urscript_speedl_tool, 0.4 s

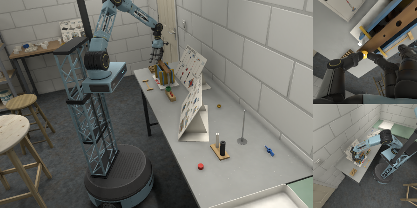R -62 843 2184, -2 100 -2, -51 -3 -86, 8, tips 0 -16 172, 30 100 174, 0 16 175, -30 108 170. Base. Camera 1034, -6 52 85, 99 11 0

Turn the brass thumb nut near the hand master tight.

speedl(in_tool([0.000, 0.002, -0.003, 0.00, 0.00, 0.00]), a=5)
rq_move(238)
set_thumb([0.000, -0.040, 0.010])
set_index([0.000, 0.039, -0.025])
set_middle([0.000, 0.058, 0.020])
set_ring([0.000, 0.024, -0.019])
set_base([0.000, 0.000, 0.000])
